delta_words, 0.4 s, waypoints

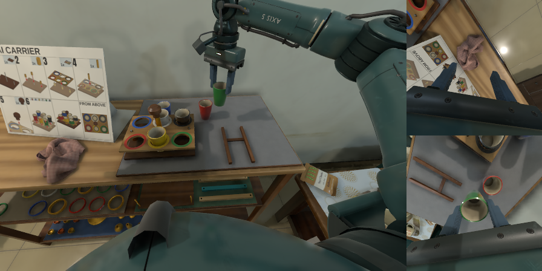R 58 247 464, -1 100 1, -75 -1 67, 51. L -458 174 231, 3 99 13, -73 11 -68, 70. Base. Head -14 46. Camera 1210, 0 72 70, 100 0 0

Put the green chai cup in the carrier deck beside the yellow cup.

R left 105 up 1 near 117 tipnear 1 close 10 L right 0 B500500500 E500500
